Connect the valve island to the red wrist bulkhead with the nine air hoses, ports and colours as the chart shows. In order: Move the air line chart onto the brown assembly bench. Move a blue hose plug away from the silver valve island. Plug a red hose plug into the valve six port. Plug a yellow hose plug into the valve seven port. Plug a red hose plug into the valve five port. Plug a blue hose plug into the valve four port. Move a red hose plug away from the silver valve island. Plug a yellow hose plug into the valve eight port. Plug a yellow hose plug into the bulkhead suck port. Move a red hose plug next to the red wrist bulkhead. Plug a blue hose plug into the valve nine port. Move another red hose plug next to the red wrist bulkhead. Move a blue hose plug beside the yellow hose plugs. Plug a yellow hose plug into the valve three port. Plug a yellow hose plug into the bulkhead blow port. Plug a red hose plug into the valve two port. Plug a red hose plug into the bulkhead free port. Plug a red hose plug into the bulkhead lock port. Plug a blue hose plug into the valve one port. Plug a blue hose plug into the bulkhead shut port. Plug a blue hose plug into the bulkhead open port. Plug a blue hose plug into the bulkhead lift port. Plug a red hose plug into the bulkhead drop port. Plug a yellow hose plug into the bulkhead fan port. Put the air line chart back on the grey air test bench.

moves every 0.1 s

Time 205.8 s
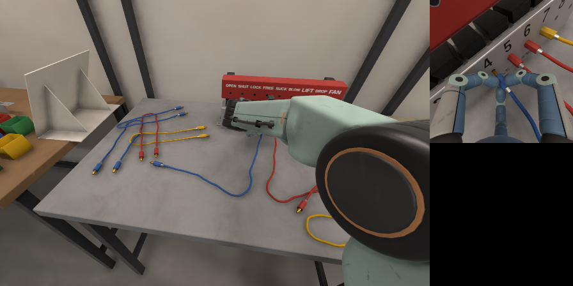C542 R544601389550558565527560425013t500487631i514507632m487506632e537533272

R500500503t500501500i486497491m514499491
R500499503i486496490m515499490
Rt500502499i485496489
Ri486497490
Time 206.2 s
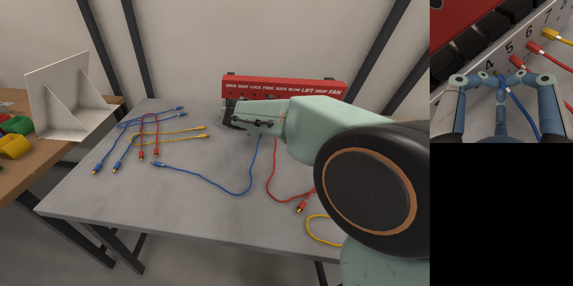C542 R544601390550558565527560425013t500487631i514507632m487506632e537534272

Ri487497491m514499491
hold
Rt500501500i486496491
Ri486496490m515499490
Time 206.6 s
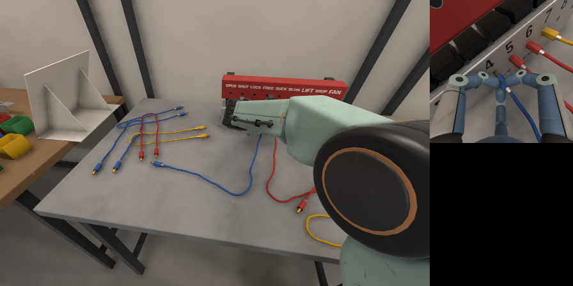C542 R544601390550558565527560425013t500488631i514507632m487507632e537534272

hold
Rt500503499i483495488m517497489
R501500501t500507496i479492483m521494483
R501500502501499500500i478492482
R501500502507496499500
